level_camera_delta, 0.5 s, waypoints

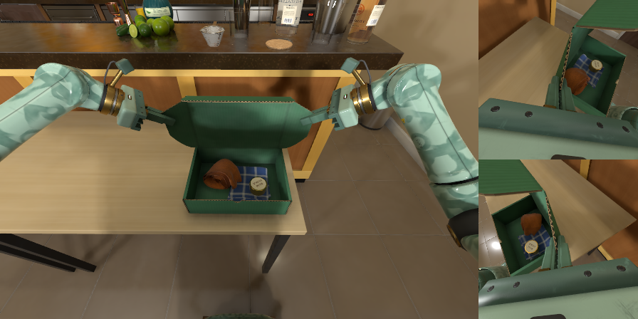R 185 306 417, -70 63 33, 39 -6 92, 2. L -194 309 419, 70 63 33, 39 5 -92, 2. Base. Head 0 49. Camera 533, 0 75 66, 100 0 0

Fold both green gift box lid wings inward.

R481506468507558505498 L518503467507441496498 B500500500 E500500
